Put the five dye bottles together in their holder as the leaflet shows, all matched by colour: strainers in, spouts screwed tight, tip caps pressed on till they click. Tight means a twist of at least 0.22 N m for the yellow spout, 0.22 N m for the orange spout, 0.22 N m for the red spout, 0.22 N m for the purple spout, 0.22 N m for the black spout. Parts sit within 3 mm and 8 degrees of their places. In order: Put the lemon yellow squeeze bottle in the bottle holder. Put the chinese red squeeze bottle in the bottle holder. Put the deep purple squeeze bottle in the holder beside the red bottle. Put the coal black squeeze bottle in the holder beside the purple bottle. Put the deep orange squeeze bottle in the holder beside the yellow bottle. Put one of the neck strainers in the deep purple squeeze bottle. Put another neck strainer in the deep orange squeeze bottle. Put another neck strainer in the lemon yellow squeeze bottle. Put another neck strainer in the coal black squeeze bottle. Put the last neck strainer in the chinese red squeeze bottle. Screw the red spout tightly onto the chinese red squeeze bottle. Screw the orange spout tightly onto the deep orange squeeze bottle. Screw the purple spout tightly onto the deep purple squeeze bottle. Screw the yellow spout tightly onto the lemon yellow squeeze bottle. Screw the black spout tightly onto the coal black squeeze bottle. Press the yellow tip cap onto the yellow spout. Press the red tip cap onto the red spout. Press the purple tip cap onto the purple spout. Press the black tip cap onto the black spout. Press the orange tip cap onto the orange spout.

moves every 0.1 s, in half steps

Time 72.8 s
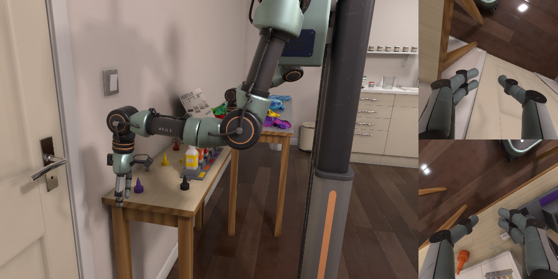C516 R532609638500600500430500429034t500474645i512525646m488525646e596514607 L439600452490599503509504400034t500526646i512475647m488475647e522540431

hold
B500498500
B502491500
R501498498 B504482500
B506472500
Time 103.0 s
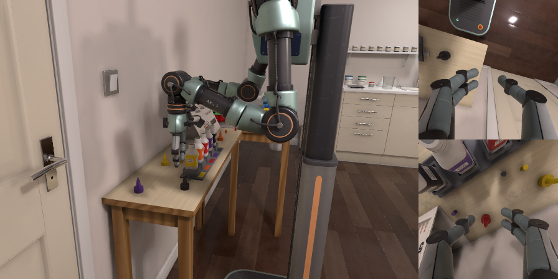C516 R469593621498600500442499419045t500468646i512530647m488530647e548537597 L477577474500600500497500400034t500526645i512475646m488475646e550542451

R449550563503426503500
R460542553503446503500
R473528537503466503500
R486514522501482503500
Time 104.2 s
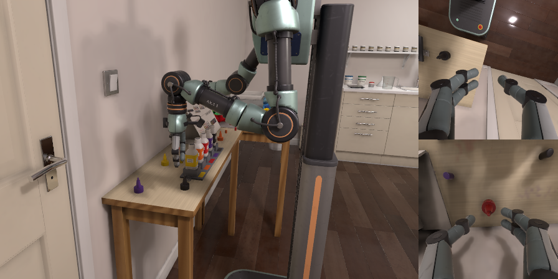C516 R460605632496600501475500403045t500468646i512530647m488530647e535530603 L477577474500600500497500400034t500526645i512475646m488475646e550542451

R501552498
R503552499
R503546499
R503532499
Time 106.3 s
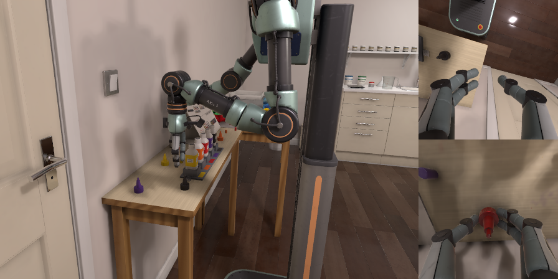C516 R460618632496600501475500403029t500476646i512522648m488522647e529527602 L477577474500600500497500400034t500526645i512475646m488475646e550542451

R503500499t500501500i500498499m500499500
Rt500513495i500489496m500492497
R503496499t500524490i500481493m500484494
R503482497500498500500t500526488i500480492m500482493
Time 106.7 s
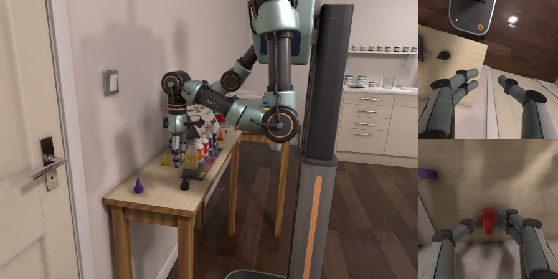C516 R460618632496600501475500403026t500478645i512520647m488521646e529527602 L477577474500600500497500400034t500526645i512475646m488475646e550542451

R505466493500494500500t500522491i500482493m500484494
R514448478500480500500t500521492
R524434460501466498500t500523491i500480493m500482494
R532424446501450498500t500526488i500478491m500480492
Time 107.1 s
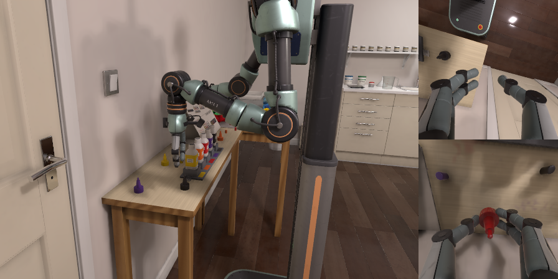C516 R464606626497600501493501400025t500478645i512520647m488521646e538533600 L477577474501600500497500400034t500526645i512475646m488475646e550542451

R535420439502434496500t500529487i500475490m500478491
R539420434502424496500t500529486m500477491
R543424431500420496500
R549432432500422496500
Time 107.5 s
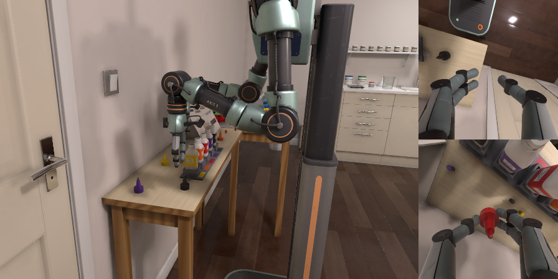C516 R472590612498600501547501412025t500479645i512520646m488520646e549538593 L477577474501600500497500400034t500526645i512475646m488475646e550542451

R557438429499424497500
R567452429499438497500
R575468432499454497500
R573486442499472497500
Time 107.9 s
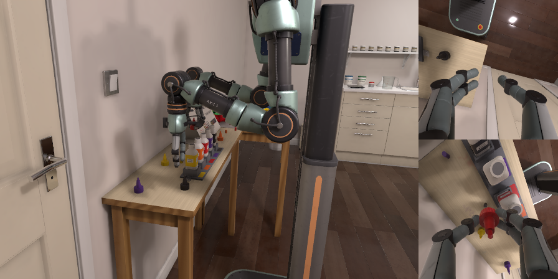C516 R486581598499600500578501438025t500479645i512520646m488521646e560542580 L477577474501600500497500400034t500526645i512475646m488475646e550542451

R565500450
R547506466t500528487i500476490
R528506481t500522491i500480493m500482493
R514504488t500520492i500482494m500484494
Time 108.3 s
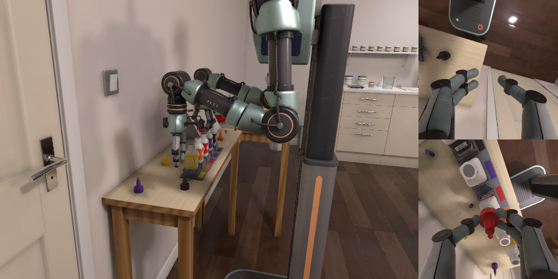C516 R495582591500600500580500440025t500478645i512520647m488521646e569543570 L477577474500600500497500400034t500526645i512475646m488475646e550542451

R507500494
hold
hold
hold
R502502501
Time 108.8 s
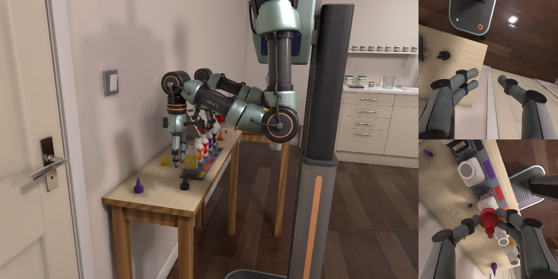C516 R495582591500600500580500440025t500478645i512521647m488521646e569543569 L477577474500600500497500400034t500526645i512475646m488475646e550542451

R504506502
R504508502
R502508501500498500500
R503508499
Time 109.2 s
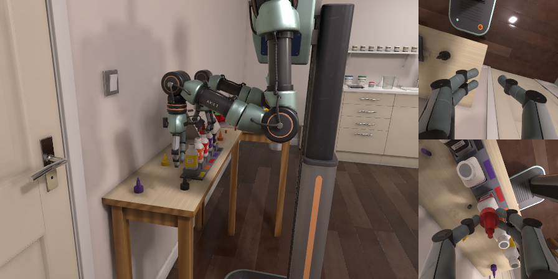C516 R495584591500600500580500440025t500478645i512521647m488521646e570543570 L477577474500600500497500400034t500526645i512475646m488475646e550542451

R503508499
R503508499
R502508501
R502510501
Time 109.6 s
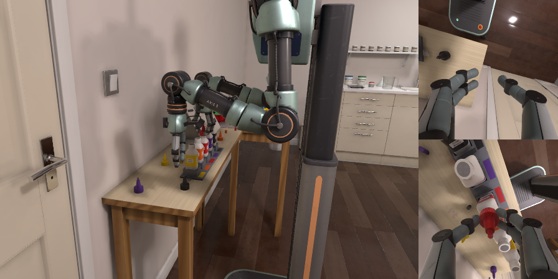C516 R496586591500600500580500440025t500478645i512521647m488521646e570543570 L477577474500600500497500400034t500526645i512475646m488475646e550542451

R502508501
R502506501
Rt500523491i500480493m500482494
R502498501t500526489i500477491m500479492
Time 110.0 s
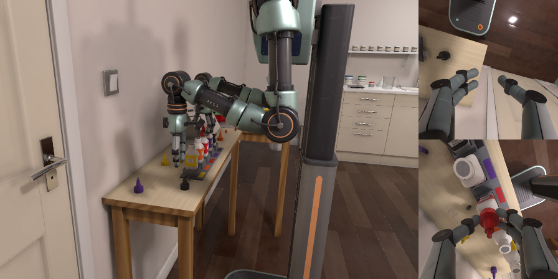C516 R495587591500600500580500440025t500478645i512520647m488521646e571543570 L478577474500600500497500400034t500526645i512475646m488475646e550542451

Rt500527487i500476490m500478491
hold
hold
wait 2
R503500499502516501500t500525489i500478491m500480492
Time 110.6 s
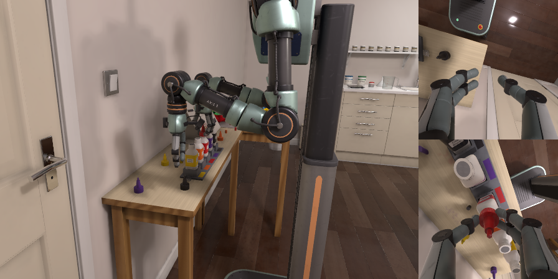C516 R495587591500600500580500440025t500478645i512520646m488520646e571543570 L477577474500600500497500400034t500526645i512475646m488475646e550542451

R501500498502536501500t500520492i500482493m500484494
R503500499500566500500t500522491i500481493m500483494
R502502501500592500500t500525490i500479492m500481493
R502502501500604500500t500527488i500477491m500478492
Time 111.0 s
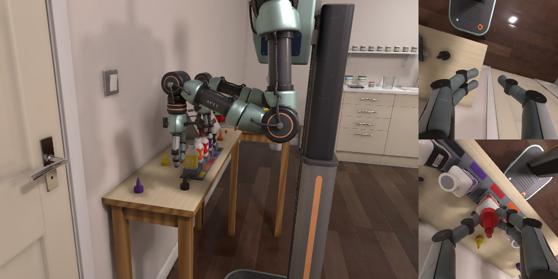C516 R496587591500600500546500411025t500478645i512520646m488520646e571543570 L477577474500600500497500400034t500526645i512475646m488475646e550542451

R502500501502608501500t500529487i500476490m500477491
R504502502502606501500
R504502500500606500500
R504500500500608500500
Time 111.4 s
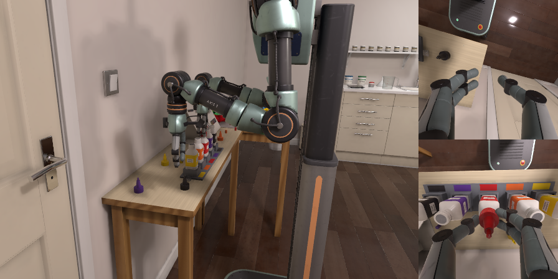C516 R496587591500600500469500405025t500478645i512520646m488520646e571543570 L477577474500600500497500400034t500526645i512475646m488475646e550542451

R504500502500608500500
R503502499502606501500
R503500499502606501500t500526488i500478491m500479492
R503500499500608500500t500529486i500476490m500477491
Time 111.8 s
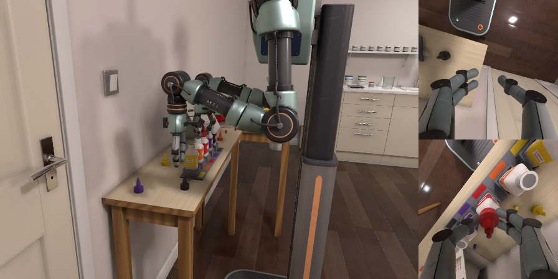C516 R496587591500600500410500457025t500478645i512520646m488520646e571543569 L477577474500600500497500400034t500526645i512475646m488475646e550542451

R503502499500606500500t500526488i500478491m500479492
R503500499500606500500t500522491i500481493m500483494
R503500499500608500500t500525490i500479492m500481493
R503502499500608500500t500527488i500477491m500478492
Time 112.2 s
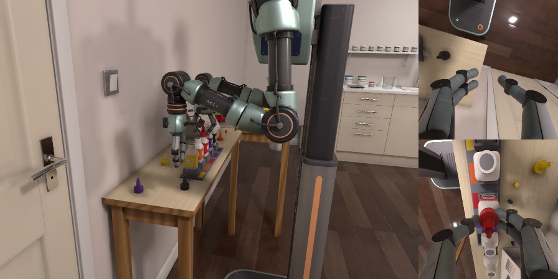C516 R496587590500600500406500534025t500478645i512520646m488520646e571543569 L477577474500600500497500400034t500526645i512475646m488475646e550542451

R503500499500608500500t500525489i500479492m500481493
R503500499500608500500t500528488i500477491m500478492
R503502499500606500500t500529486i500476490m500477491
R501502498500606500500
